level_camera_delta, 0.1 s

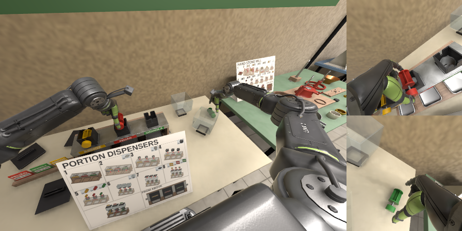R 286 536 629, 1 100 -8, -20 8 98, 67, tips 15 -9 124, 15 102 125, 6 44 75, -10 40 66, -21 40 59. L -252 385 360, 3 100 -8, 38 -8 -92, 54, tips 15 0 125, 15 -94 125, 6 -44 63, -10 -42 56, -22 -42 51. Base. Head -21 45. Camera 616, 0 71 71, 100 0 0

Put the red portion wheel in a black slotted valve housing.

R499500499500500500499t500500500i500500500m500501500l500500500 L499501499500500500485t499488500i501512501m500499500r500500500l501501501 B500500500
